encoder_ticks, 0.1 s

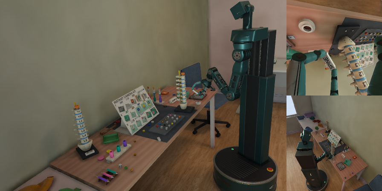R joints 86 6 132 -4 -109 -85, 186 -380 143, 62 -40 -68, 79 26 56, 112, tips 0 -35 150, 94 54 138, -42 24 154. Torso joints 610. Base. Camera 1467 1079 841, -42 -84 -33, -87 48 -12
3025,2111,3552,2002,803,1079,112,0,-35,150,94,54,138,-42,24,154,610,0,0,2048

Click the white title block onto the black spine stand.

3000,2116,3547,1968,806,982,97,0,-21,145,95,54,138,-22,13,150,610,0,0,2048
